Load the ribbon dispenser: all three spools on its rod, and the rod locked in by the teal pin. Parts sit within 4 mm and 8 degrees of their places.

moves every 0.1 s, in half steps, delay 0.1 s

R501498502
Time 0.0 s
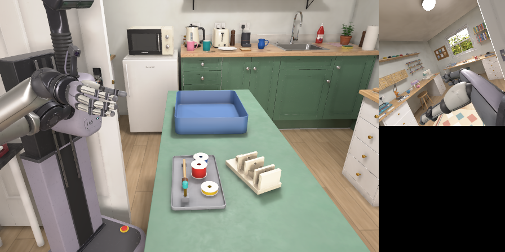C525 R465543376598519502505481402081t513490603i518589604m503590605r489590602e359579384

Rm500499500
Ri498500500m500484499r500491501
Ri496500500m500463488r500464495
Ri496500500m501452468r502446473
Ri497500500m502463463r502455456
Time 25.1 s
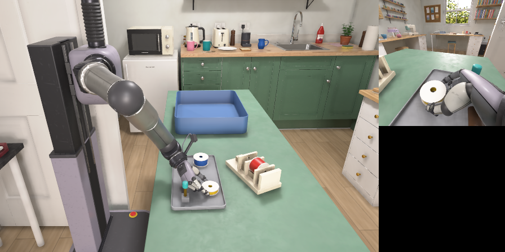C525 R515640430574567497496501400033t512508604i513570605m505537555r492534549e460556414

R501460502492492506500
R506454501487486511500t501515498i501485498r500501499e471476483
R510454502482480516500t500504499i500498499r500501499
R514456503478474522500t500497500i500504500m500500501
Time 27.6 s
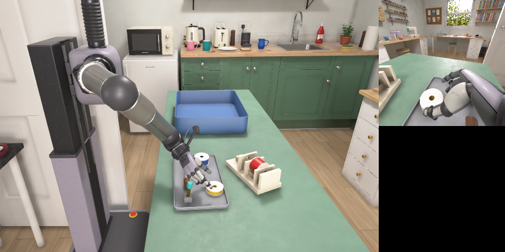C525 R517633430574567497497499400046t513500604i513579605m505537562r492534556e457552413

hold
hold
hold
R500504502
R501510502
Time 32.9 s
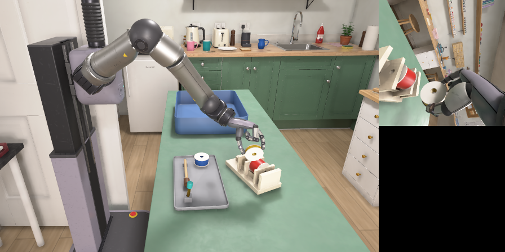C525 R553607435524583450594468491034t511507605i512569605m505538553r492536547e472521442

R535496510463472516500
R533500510463472516500
R531502509463472516500t502516499
R525508508463472516500
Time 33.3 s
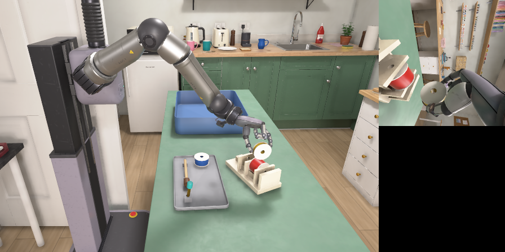C525 R559606436526573437597478514034t511507605i512569605m505538553r492536547e476522450

R520514509464472514500
R515522508466474514500
R509526504470478511500e517524516
R505528503477484509500e515526508
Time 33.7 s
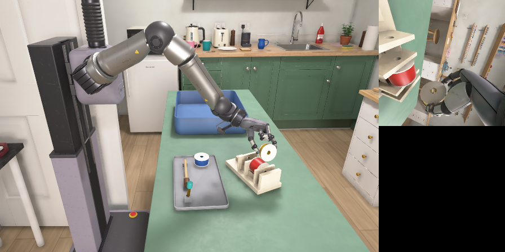C525 R563608437530563428595490531034t512507605i512569605m505538553r492536547e480524456

R501524502485490504500
R499520504
R499512504
hold
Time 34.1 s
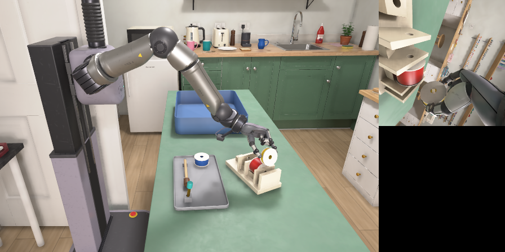C525 R564612437534554423591500540034t512507605i512569605m505538553r492536547e482528458

hold
R498498501
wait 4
R498496501
hold
hold
hold
R497502503
R497506503
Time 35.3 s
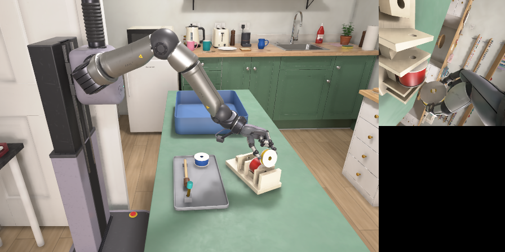C525 R564613437534554423591500540034t512507605i512569605m505538553r492536547e482529458

R497508503
R497510503502502500500
R497512503
R497514503
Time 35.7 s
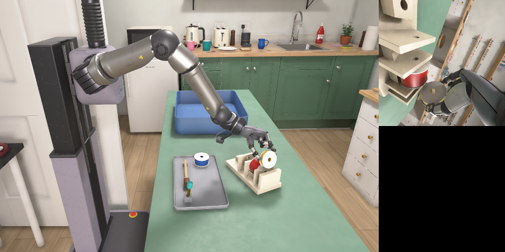C525 R564615437534554423592500540034t512507605i512569605m505538553r492536547e483530458

R496510507502500500500
R496506509505500503500
R497504505513500505500
R500504498518500509500
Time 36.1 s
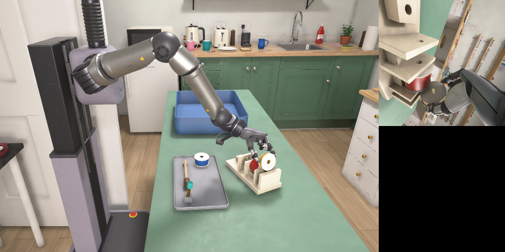C525 R564617438533556424592500540034t512507605i512569605m505538553r492536547e483531458

R504506493522500510500
R505508489524500512500
R505512489524500510500
R503514488526500512500
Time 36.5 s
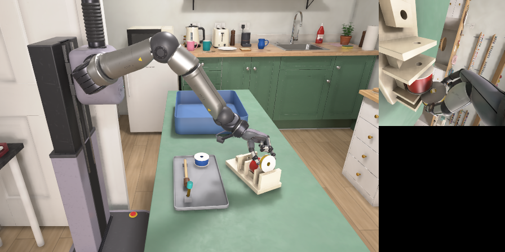C525 R564619437529566431592500540034t512507605i512569605m505538553r492536547e482531454

R502514492532500514500
R502512492539500518500
R501510494543500519500
R501508494545500519500
